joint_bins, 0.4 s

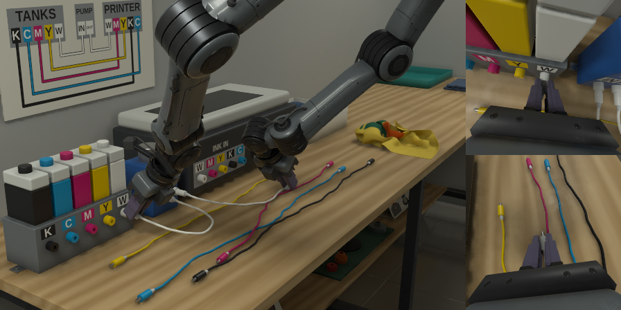R joints 24 -3 -63 40 47 -91 -80, 415 -177 21, -5 -65 -76, -100 6 2, 13. L joints 44 42 -94 77 -3 -36 -86, 548 264 62, 62 0 -79, -1 -100 -1, 12. Torso joints 707. Base. Camera -313 1140 570, 54 -79 -30, -82 -57 0

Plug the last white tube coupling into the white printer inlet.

127 129 127 130 130 127 127 0 123 132 124 136 137 124 126 0 128 128 128 128
